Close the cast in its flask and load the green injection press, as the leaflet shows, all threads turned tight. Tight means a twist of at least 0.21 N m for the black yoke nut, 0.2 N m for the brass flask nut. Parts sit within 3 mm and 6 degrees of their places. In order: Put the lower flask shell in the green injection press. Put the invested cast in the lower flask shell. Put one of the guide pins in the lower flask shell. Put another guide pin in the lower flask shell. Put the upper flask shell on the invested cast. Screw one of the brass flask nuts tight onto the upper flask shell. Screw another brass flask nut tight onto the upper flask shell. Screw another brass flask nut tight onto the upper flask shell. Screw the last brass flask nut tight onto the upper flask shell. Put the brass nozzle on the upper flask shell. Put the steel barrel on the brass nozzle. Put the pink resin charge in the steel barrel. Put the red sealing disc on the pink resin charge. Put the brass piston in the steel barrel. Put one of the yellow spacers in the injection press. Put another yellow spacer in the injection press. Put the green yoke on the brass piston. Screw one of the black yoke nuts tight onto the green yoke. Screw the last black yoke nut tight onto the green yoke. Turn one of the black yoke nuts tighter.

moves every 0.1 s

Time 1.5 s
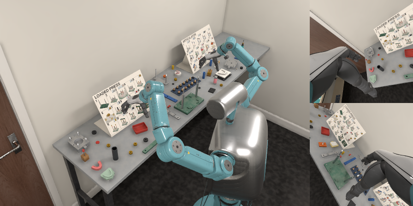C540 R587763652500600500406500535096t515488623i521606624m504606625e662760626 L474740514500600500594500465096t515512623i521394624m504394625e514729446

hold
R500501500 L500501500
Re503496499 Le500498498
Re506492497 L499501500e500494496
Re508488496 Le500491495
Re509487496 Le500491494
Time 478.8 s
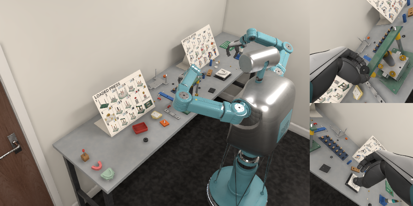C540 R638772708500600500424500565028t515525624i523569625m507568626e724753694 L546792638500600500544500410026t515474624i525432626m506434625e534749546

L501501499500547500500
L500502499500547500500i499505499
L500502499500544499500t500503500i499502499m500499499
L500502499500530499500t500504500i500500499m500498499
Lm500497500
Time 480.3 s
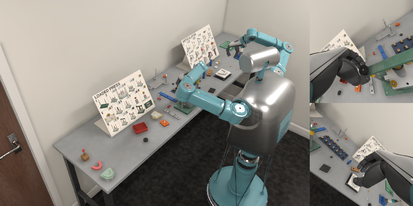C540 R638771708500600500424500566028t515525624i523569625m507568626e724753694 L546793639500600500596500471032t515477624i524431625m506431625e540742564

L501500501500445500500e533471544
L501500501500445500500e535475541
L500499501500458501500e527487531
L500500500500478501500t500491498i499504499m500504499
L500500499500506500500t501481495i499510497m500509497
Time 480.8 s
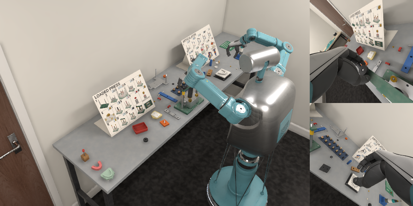C540 R638772708500600500424500566028t515525624i523569625m507568626e724753694 L546793639499600500588501548029t515475624i524431625m506431625e553733581

L500500499500533499500t502472491i498514496m500513495
L500500499500550500500t502479493i498512497m500510496e480492463
L500499499500555500500i498512497m500511496
L500499499500555500500t501481494i499511497m499510497
L500500499500555499500t500483495i499511497m499509497e478507452
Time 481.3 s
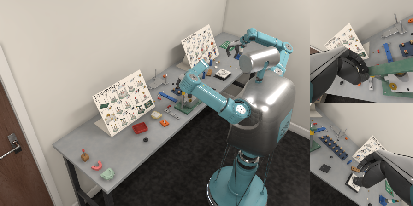C540 R638772708500600500424500565028t515525624i523569625m507568626e724753694 L546793639500600500595500470023t517471623i524433625m506433624e543732564

L500500499500555499500t499485496i499509498m500508498
L500500499500555500500t499488497i499508498m500506498
L500500499500553500500t499490497i499506498m501505498e487519465
L500500499500549499500t499492498i499506499m500505498
L500500500500546499500t499495499i499505499
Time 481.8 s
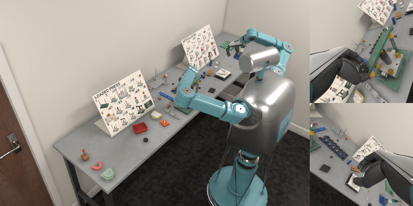C540 R638772708500600500424500565028t515525624i523569625m507568626e724753694 L546793638500600499530500405024t516471623i524432625m506432625e536740544

L499500500500545499500t499494498i499506499
L499500500500545499500t499494499i499505499m500505499e493533504
L500500500501533499500t500497500i500502500m500502500
L500500499501516500500t500499500i500499500m500499500
L500500499500490501500t500501500i500498500m500498500
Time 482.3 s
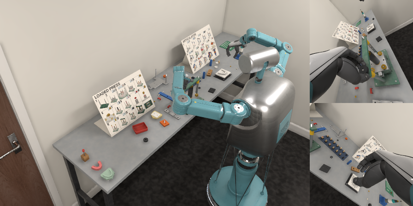C540 R638772708500600500424500565028t515525624i523569625m507568626e723754694 L546793638501600501469501405026t516472624i525432626m506432625e533751545

L500500499499468500500i500498500m500498500
L501500500499456500500t500502500i500498500m500498500
L501500500500452500500
L501500501501451500500m500500499
L501500501501448500500t500502500m500501500
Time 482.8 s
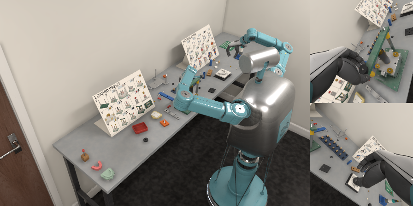C540 R638772708500600500424500565028t515525624i523569625m507568626e723754694 L546793638500600500540499408030t516474624i525429625m506429625e535742545

L501499501500446500500t500503500i499500500
L500500501500445500500t500502500e516482543
L500500501500445500500m501500500
L501500501500444500500t500501500
L501501501500444500500e525492546
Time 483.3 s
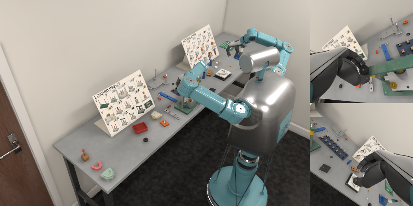C540 R638772708500600500424500566028t515525624i523569625m507568626e724753694 L546793638500600501598500483032t515476624i524429625m506430625e543736567

L501501501500445500500m500499500e529490543
L501499501499451500500t500497500i500504500m500504500e527494537
L501499501499469500500t500495499i500503499m500503499
L500500500500494500500t500501500i500501500m500501500
L500501499500523500500t500499500i500501500m500501500
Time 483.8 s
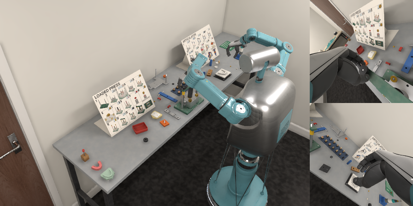C540 R638772708500600500424500566028t515525624i523569625m507568626e724753694 L546793639500600500589500546028t515474624i524431625m507431625e553733581

L500500499500544500500t501489498i499507499m499507498e484489468
L500500499500554500500t502477494i499512497m499511496
L500500499500555500500t502475492i498513496m499512495
L500500499500555500500t501478493m500510497
L499500499500555499500t500482494i499510497m500509497e479510452
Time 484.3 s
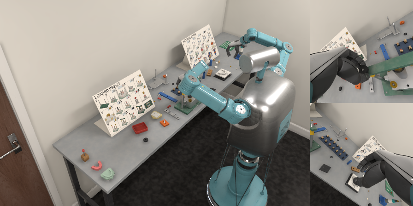C540 R638772708500600500424500565028t515525624i523569625m507568626e724753694 L546793639500600500591500459023t517472624i523433625m506434624e542732561

L499500499500556499500t499486496i499509498m500507498
L500500499501555499500t499489497i499507498m500506498
L500500499501551499500t499491498i499506499m500505499
L499500500501547500500t499494499i500505499m500504499e492519480
L499500500500546500500t499495499i500505499
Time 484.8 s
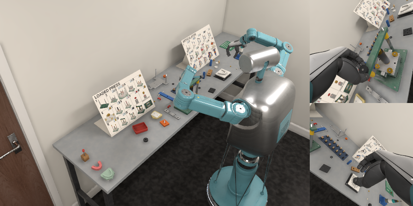C540 R638772708500600500424500565028t515525624i523569625m507568626e724753694 L546793638500600500520500402025t516472624i524432625m506433625e535741543

L499500500500546499500t498496499i500504499m501503499e494527502
L500500500500538499500t499497499i500502499m500502499e494532507
L500500500501523500500t500499500i499500500m500501500
L500500500500501500500t501500500i500499500m500499500
L500499499499476500500t501501500i500498500m500498500
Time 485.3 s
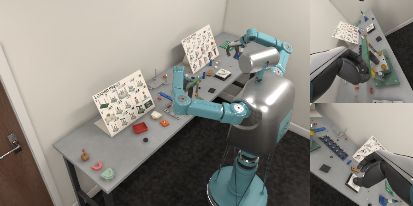C540 R638772708500600500424500565028t515525624i523569625m507568626e723754694 L546793639501600500472500404027t516474624i524432625m506432625e533751545

L501500499500459501500t500502500i500497500m500497500
L501500500500453501500t500503500i500497500
L501500500500452500500m500499500
L501500500501450500500
L501500501501447500500
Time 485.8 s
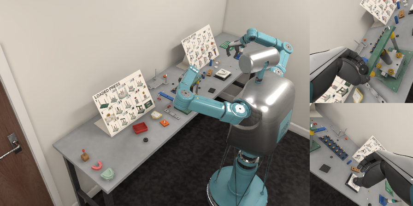C540 R638772708500600500424500565028t515525624i523569625m507568626e723753694 L546793638500600499550500413033t516476624i524428625m506429626e535742547

L500499502501445500500t500501500i500501500
L500499502500444500500
L500500501500444500500e520489547
L501501501500445500500e524490547
L501501501499445500500e530485545
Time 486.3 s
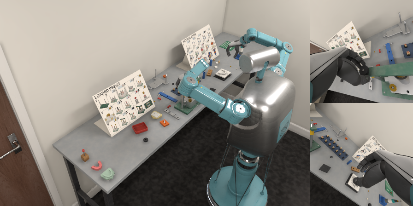C540 R638771708500600500424500566028t515525624i523569625m507568626e724753694 L546793639500600501600500495033t515477624i524429625m506429626e544736569

L501501501499446500500e531489541
L501499501500463500500
L501499500500485500500
L500499499500497500500
hold
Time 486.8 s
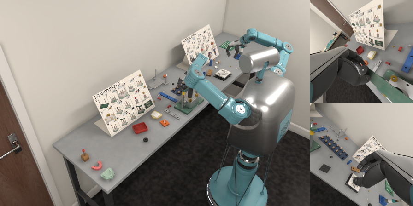C540 R638771708500600500424500565028t515525624i523569625m507568626e723753694 L547792639500600500589500547033t515477624i524429625m506429626e553734581

hold
hold
L499501501500499500500t500499500i500502500m500502500
L499501501500500500500t500497500
L500500501500519500500t501486497i499507499m500507498e494493487
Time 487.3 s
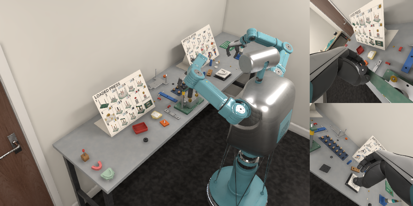C540 R638772708500600500424500565028t515525624i523569625m507568626e723753694 L546793639500600500588500547031t516476624i524431625m506430626e553734581

L500500500501541500500t500497500i500503500m500503500
L500499498501553500500t500492498i499505499m500505498
L499499499500555499500t501484496i499508498m500508497e477498455
L500500500500555500500t501483495i499509498m500508497
L500499500500555500500t500484496i499509498
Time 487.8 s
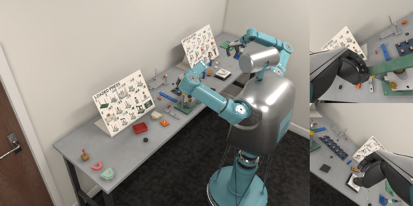C540 R638772708500600500424500565028t515525624i523569625m507568626e723753694 L546793639500600500592500462024t516472624i524433625m506434624e543732562

L500499499500555500500t500486496i499508498m500506498e482513455
L499500500500554500500t500488497i499507498m500505498
L499500500500551500500t500491498i499506499m500504499
L499500500500548499500t500492498i499505499m500503499
L499500500500546499500t500494499i499504499
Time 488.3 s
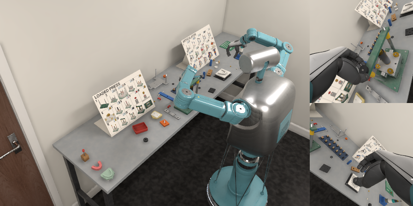C540 R638772708500600500424500566028t515525624i523569625m507568626e724753694 L546793639500600499523499403024t516472624i524433626m506433625e535741544

L499499500500546500500t500495499m500502500
L499499500501541501500t500497499i500502499e495529509
L500500500501527500500t500499500i500501500m500501500
L500500500500506500500t499500500i500499500m500499500
L500500500499481501500t499501500i500499500m500498500
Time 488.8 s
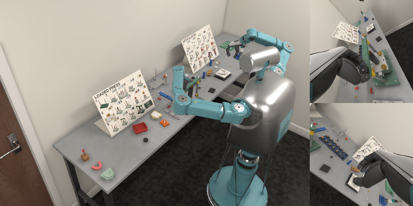C540 R638772708500600500424500565028t515525624i523569625m507568626e724753694 L546793639501600500470500405026t516474624i524432626m506433625e533751545

L501500500499462501500t500502500i500498500m500497500
L501500499500454500500t500502500i500497500
L501500500501452500500i500498500
L501500501501450500500t500501500
L501500501500447500500t500501500e510481530
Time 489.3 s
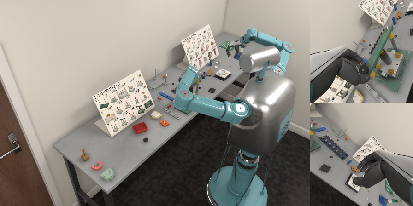C540 R638772708500600500424500566028t515525624i523569625m507568626e724753694 L546793639500600500546500411031t515476624i524429626m506430626e535743547

L501500501500445500500m500499500
L501499501500445500500t500501500e517484544
L500499501500445500500t500501500
L501500501500444500500e523493548
L501502501499444500500e528490546
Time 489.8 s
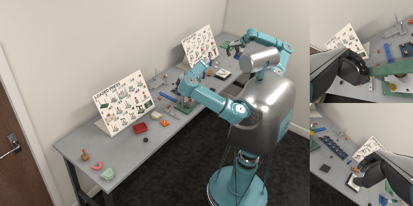C540 R638772708500600500424500566028t515525624i523569625m507568626e723753694 L546793639501600501600499490033t515477624i524429626m506429626e544736569

L500500501499445500500i500501500m500501500e530491543
L501499500500458501500e523495530
L501500500500478501500t500491498i500505499m500505498
L500500500500506500500t500498500i500503500m500503500
L499500500500533499500t500495499i500503499m500503499
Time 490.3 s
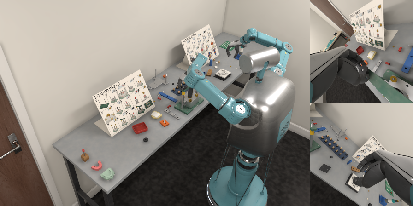C540 R638772708500600500424500565028t515525624i523569625m507568626e723753694 L546793639500600500590500543027t515473624i524431625m506432625e552733581

L500500499500550500500t501486497i499508498m500507498e480491463
L500500499500555500500t502476492i498512496m500511495
L500500499500555500500t501479493i499509498m500510496
L499500499500555499500t500481494i499509498m500511496e478507452
L499500499500555499500t499483495m500510497
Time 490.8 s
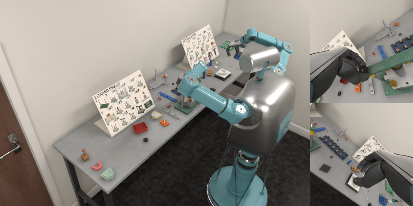C540 R638772708500600500424500565028t515525624i523569625m507568626e724753694 L546793639500600499587499451022t517471623i524434625m506433624e541733559

L499500499500555500500t499485495i499507498m500509497
L499500499501553500500t499488497i499505499m500507498
L498500499501549499500t498491497i499504499m500506498e491517475
L498500500500547499500t498493499i499503500m500505499
L498500500500546500500t497494499m500504499
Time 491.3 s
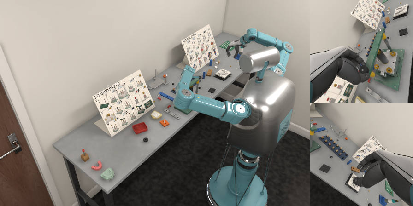C540 R638771708500600500424500565028t515525624i523569625m507568626e724753694 L546793639500600499514499401024t517472624i524433625m506433625e535742544

L498500500501545499500t498495499i500503500e493534506
L498500500501532499500t499497499i500501499m500502499
L498500500500515499500t500500499i500500499m500499500
L499500500499490500500t500501500i500499500
L500500500500468500500t500501500i500498500m500498500
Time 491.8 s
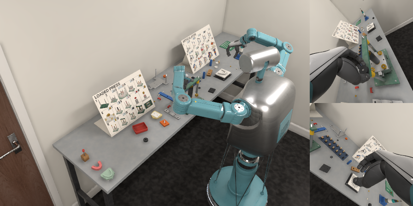C540 R638772708500600500424500566028t515525624i523569625m507568626e724753694 L546793639500600499475499403027t517473624i524432625m506431625e533750545

L500500500500456500500t500502500i500498500m500498500
L501500500500452500500
L501500501500451499500
L501500501501448500500t500501500
L501500501501446500500t499501500i500499500
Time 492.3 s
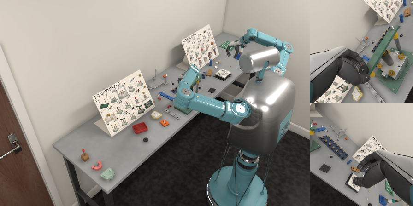C540 R638772708500600500424500566028t515525624i523569625m507568626e724753694 L546793638500600499556499417030t517475624i524430625m506430625e536741549

L501499501501445500500t499502500e515485542
L500500501500444500500
L500500501499444500500e522492549
L501500501499445500500e526491547
L501500501500445500500m500499500e528492543
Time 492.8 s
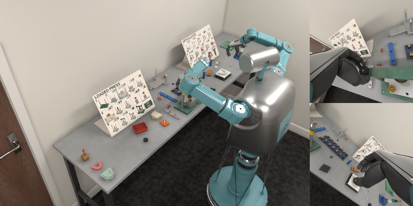C540 R638771708500600500424500566028t515525624i523569625m507568626e724753694 L546793639500600500600500503033t516477624i524429625m506430625e546735572

L501500501500451500500e527494537
L501501500500471500500
hold
L500500499
hold
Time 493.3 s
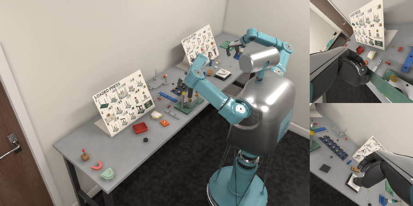C540 R638771708500600500424500565028t515525624i523569625m507568626e724753694 L546793639500600500589500547033t516477624i524429625m506429625e553734581

Lm500501500
L500500501500499500500t499497500i500504500m500505500
L500500500499498500500e505495503
L500500500499513500500t500497501e503485493
L500499500500536500500t500498500i499500500m500502499
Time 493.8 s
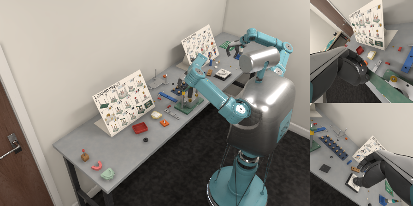C540 R638772708500600500424500565028t515525624i523569625m507568626e724753694 L546793639500600499591500542027t515474624i524433625m506432626e554731581

L500499499500550500500t501491498i499504499m500505498
L500500499500554499500t501487496i499506498m500506497
L500500500500555499500t501489497m500505498
L500500500501555500500t500488497i499507498m500507498
L500500500501555500500t500487497
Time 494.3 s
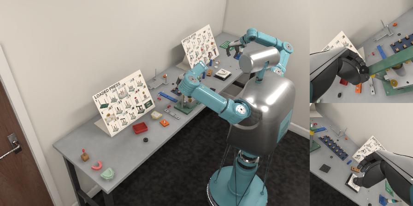C540 R638772708500600500424500565028t515525624i523569625m507568626e724753694 L546793639500600500586500449024t516472624i523433625m506434624e542732558

L500499500500555500500e483518459
L500499500500552500500t500488497
L500500500500549500500
L499500500500547500500t500491498i500506499m500505499
L499500500500546500500i500505499
